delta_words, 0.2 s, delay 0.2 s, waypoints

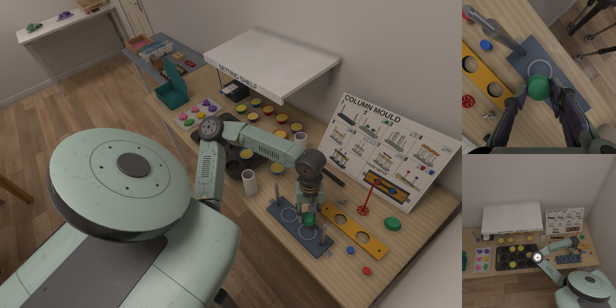R 123 849 442, -1 99 -13, -100 0 7, 42. Base. Camera 1764, -13 73 67, 98 18 0

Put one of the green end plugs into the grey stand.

R left 5 down 39 near 25 tipnear 1 cw 1 close 9 B500500500
